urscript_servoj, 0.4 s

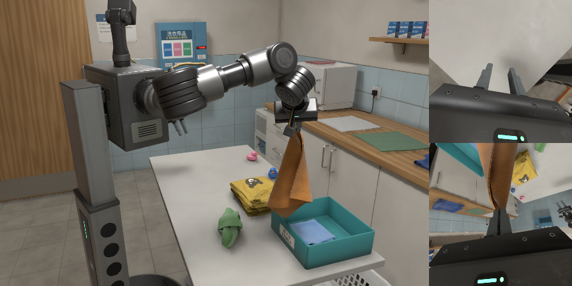R joints 63 119 -51 102 -63 45 53, 313 -615 1238, 57 41 -72, -67 74 -10, 3. L joints 95 60 -114 122 -44 -1 74, 448 256 980, 13 -47 -87, -97 -26 -1, 35. Torso joints 814. Base. Camera -433 -1229 1533, 56 76 -34, 80 -60 -2
servoj([1.1044, 2.0731, -0.8883, 1.7882, -1.0940, 0.7818, 0.9219]) # right
rq_move(249) # right
servoj([1.6589, 1.0411, -1.9915, 2.1375, -0.7610, -0.0177, 1.2860]) # left
rq_move(174) # left
set_torso([0.814])
set_base([0.000, 0.000, 0.0000])

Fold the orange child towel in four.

servoj([1.1062, 2.0736, -0.8894, 1.7891, -1.0930, 0.7810, 0.9219]) # right
rq_move(255) # right
set_base([0.000, 0.000, 0.0004])
